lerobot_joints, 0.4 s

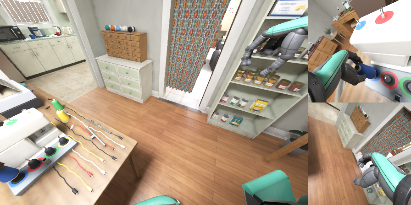R joints 93 113 -47 128 103 -80 20, 314 -398 544, 14 0 -99, 99 0 14, 44, tips 16 17 125, 24 76 125, 6 76 125, -10 40 66, -21 39 59. L joints 37 76 -51 89 42 -84 108, 419 580 161, 0 1 -100, 1 -100 -1, 34, tips 15 -21 124, 23 -70 125, 6 -70 125, -10 -43 56, -22 -42 50. Torso joints 332. Base. Head -15 38. Camera 103 -23 657, 73 -21 -65, -27 -96 1
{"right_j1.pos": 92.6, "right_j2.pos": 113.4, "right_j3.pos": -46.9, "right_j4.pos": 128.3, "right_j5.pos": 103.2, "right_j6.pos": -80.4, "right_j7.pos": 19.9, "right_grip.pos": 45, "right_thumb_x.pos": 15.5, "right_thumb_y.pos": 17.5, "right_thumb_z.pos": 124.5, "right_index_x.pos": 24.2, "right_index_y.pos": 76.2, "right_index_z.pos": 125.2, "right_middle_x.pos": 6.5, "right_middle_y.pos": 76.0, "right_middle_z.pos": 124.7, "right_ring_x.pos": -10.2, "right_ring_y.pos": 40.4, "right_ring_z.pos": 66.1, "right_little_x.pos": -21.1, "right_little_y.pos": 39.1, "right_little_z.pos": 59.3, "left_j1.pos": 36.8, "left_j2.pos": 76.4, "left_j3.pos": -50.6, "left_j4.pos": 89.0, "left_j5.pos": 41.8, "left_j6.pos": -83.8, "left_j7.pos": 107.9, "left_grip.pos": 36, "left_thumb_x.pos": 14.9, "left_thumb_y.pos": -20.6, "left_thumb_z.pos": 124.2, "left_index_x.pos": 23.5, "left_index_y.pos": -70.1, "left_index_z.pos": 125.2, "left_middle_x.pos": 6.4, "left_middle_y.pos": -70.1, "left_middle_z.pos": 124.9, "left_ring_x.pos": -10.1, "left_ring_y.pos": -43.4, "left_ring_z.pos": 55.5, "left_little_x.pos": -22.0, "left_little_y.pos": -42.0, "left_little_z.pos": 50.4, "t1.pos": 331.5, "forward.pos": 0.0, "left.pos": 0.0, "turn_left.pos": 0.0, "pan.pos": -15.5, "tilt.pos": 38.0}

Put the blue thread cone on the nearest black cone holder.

{"right_j1.pos": 92.6, "right_j2.pos": 113.4, "right_j3.pos": -47.0, "right_j4.pos": 128.3, "right_j5.pos": 103.2, "right_j6.pos": -80.3, "right_j7.pos": 19.8, "right_grip.pos": 46, "right_thumb_x.pos": 15.5, "right_thumb_y.pos": 17.3, "right_thumb_z.pos": 124.5, "right_index_x.pos": 24.2, "right_index_y.pos": 76.3, "right_index_z.pos": 125.2, "right_middle_x.pos": 6.4, "right_middle_y.pos": 75.5, "right_middle_z.pos": 124.7, "right_ring_x.pos": -10.3, "right_ring_y.pos": 40.5, "right_ring_z.pos": 65.4, "right_little_x.pos": -20.6, "right_little_y.pos": 38.9, "right_little_z.pos": 59.1, "left_j1.pos": 37.3, "left_j2.pos": 73.8, "left_j3.pos": -54.9, "left_j4.pos": 85.5, "left_j5.pos": 40.1, "left_j6.pos": -80.2, "left_j7.pos": 110.1, "left_grip.pos": 20, "left_thumb_x.pos": 16.6, "left_thumb_y.pos": -40.3, "left_thumb_z.pos": 119.8, "left_index_x.pos": 22.8, "left_index_y.pos": -59.8, "left_index_z.pos": 123.3, "left_middle_x.pos": 6.2, "left_middle_y.pos": -60.8, "left_middle_z.pos": 122.0, "left_ring_x.pos": -10.2, "left_ring_y.pos": -43.7, "left_ring_z.pos": 55.4, "left_little_x.pos": -21.6, "left_little_y.pos": -42.1, "left_little_z.pos": 50.3, "t1.pos": 331.9, "forward.pos": 0.0, "left.pos": 0.0, "turn_left.pos": 0.0, "pan.pos": -15.5, "tilt.pos": 38.0}
